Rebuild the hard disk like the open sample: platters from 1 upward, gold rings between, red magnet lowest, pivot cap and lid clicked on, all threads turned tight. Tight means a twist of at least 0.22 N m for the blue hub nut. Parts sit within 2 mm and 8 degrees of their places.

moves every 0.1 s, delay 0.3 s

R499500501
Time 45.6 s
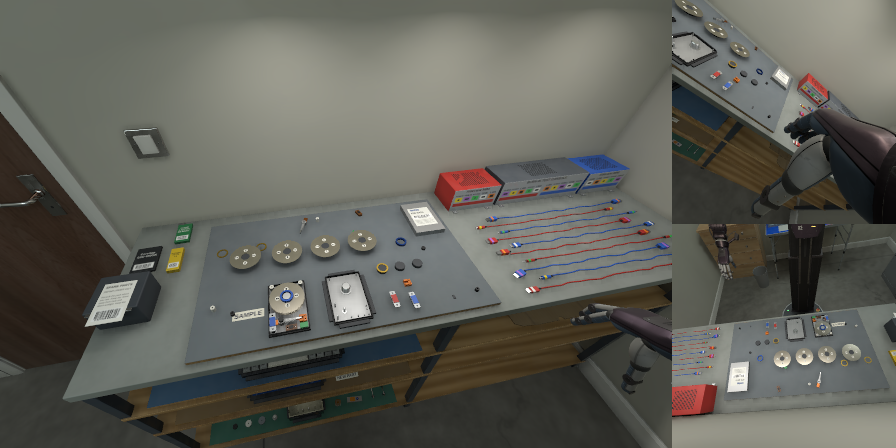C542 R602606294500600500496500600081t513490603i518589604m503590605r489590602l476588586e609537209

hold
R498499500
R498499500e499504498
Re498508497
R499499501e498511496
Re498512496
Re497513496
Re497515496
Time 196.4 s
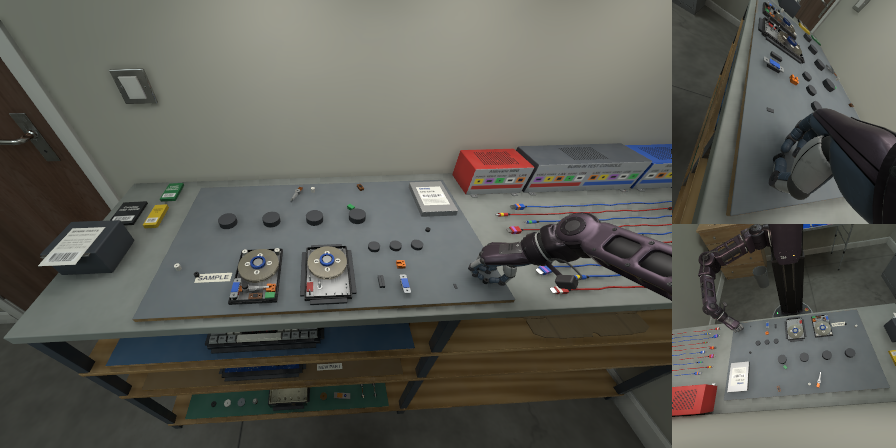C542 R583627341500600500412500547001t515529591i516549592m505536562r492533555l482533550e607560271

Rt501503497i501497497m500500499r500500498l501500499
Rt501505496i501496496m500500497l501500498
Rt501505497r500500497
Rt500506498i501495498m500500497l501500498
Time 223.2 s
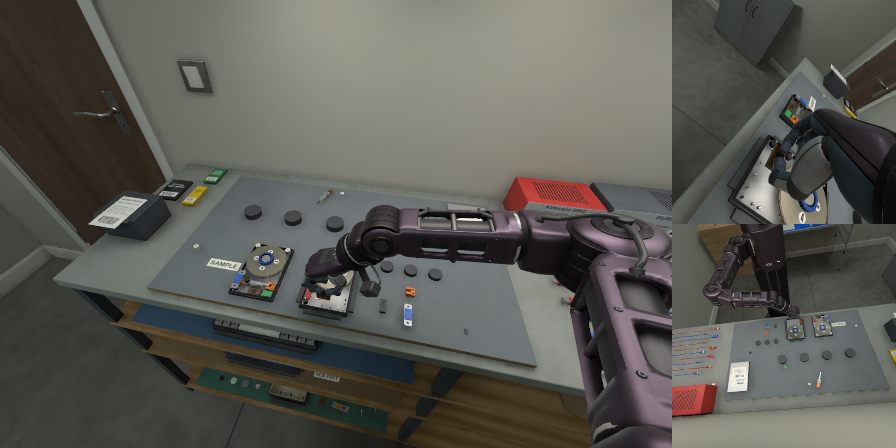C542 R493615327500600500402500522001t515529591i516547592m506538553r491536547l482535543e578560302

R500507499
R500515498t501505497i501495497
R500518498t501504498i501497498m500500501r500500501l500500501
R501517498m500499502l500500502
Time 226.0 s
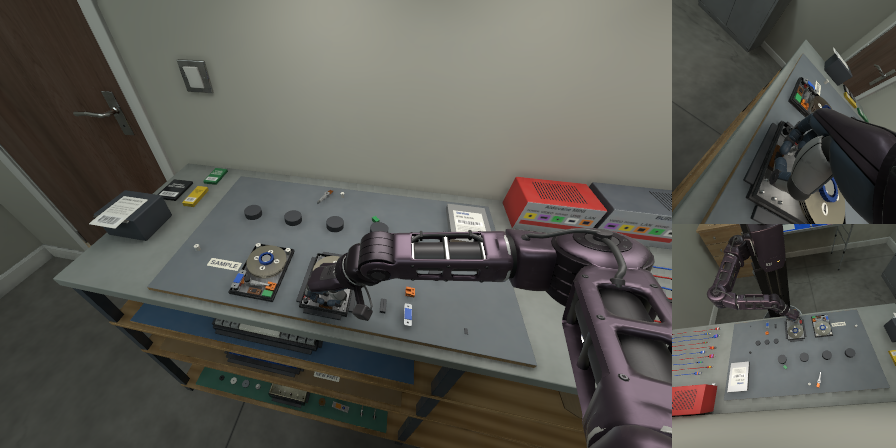C542 R494625327504600505405502531000t515529591i516547592m506537555r492535549l482534545e578566301

R499498499t500499500i500501500
Rt500496500i500504500
R499497499
R499495499t500498500i499505500m500500503r500500502l500500501
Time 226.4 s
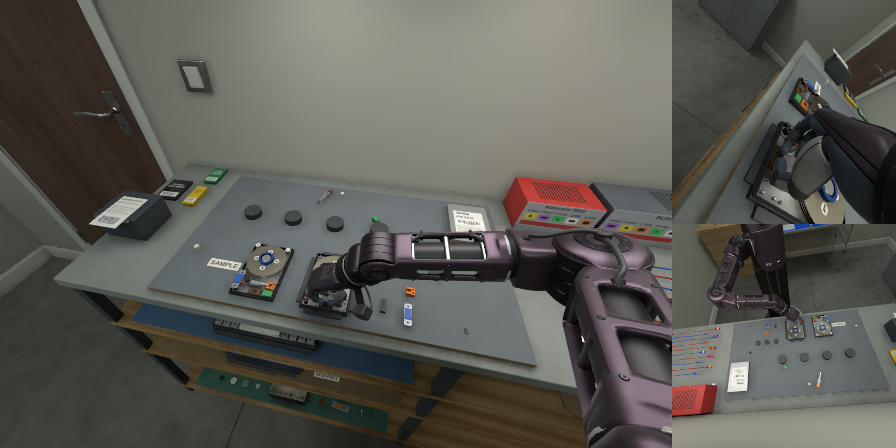C542 R494625327504600505405502531000t514529591i516547592m506537555r492535549l482534545e578566301

R500493500m500500505r500498503l500500502
R500492500m500500505r500498503l500500503
R499495499m500500504r500499503
hold
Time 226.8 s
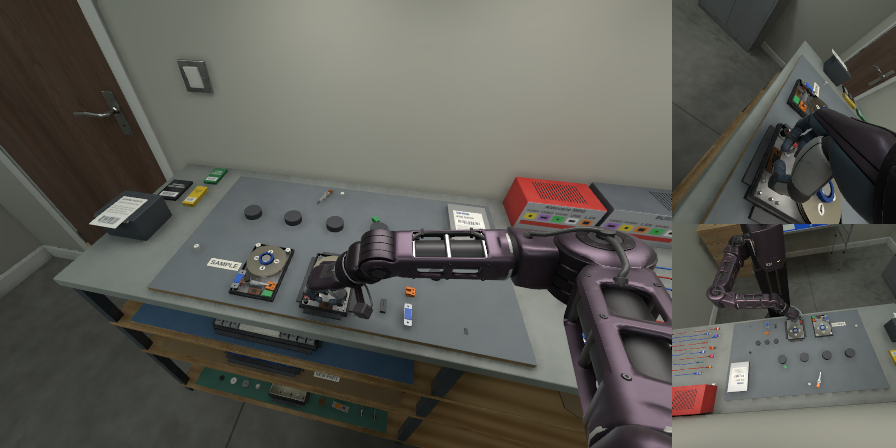C542 R494623327504600505405502531006t514526591i515552592m506537558r492535551l482534546e578565301

Rr500500502l500500501
hold
R500498499500501500500t500496500i499505500l500500501
R505491500500505500500r500501501
R511484501500510501500e512490494
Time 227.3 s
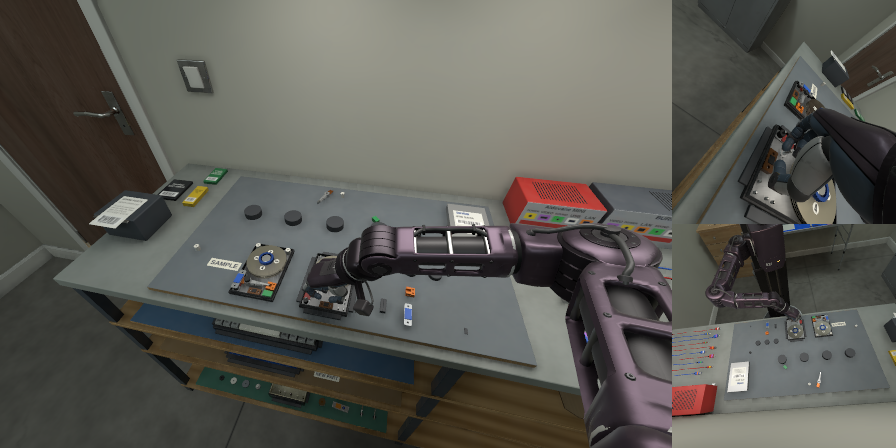C542 R494622327504600505405502531006t514526591i515553592m506537562r492533554l482534548e578564301

R522487503500518501500m500500501l501499501
R531494504500527501500l500499500
R537498505500532501500l500499500
R539499505500534501500
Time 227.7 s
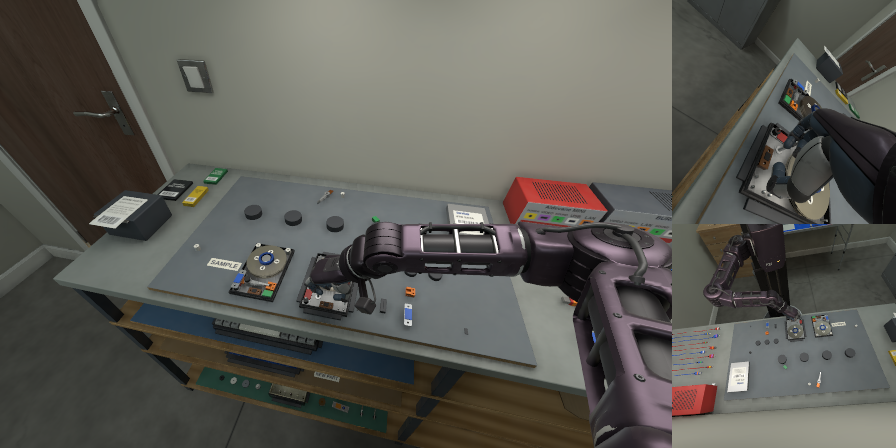C542 R497619327503600505407501538012t514522591i514557592m506537562r492534555l482534549e581562300

R539500505499534502500l500500501
R540500506499534502500
R540500506500535501500
R540500505500534501500e512498486
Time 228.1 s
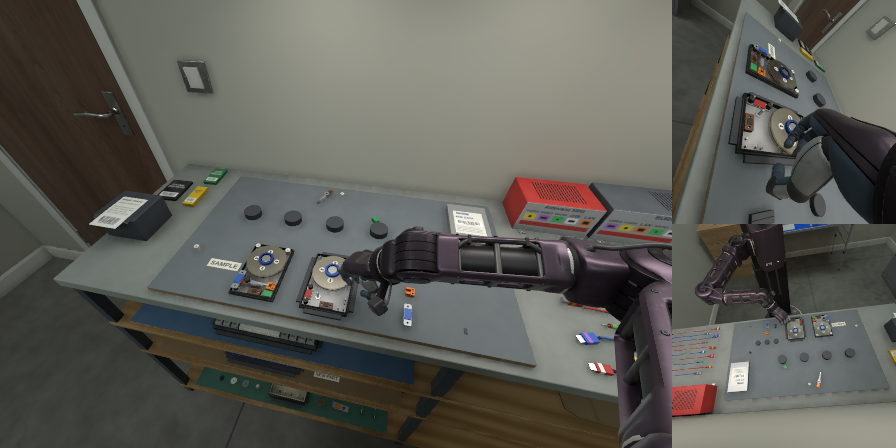C542 R512617329503600503433500574013t514522591i514558592m506537563r492534555l482533549e591564292

R539500505499534501500
R536502505499532501500e507496492
R529510504500526500500e505498495
R520515503500518500500e503501497
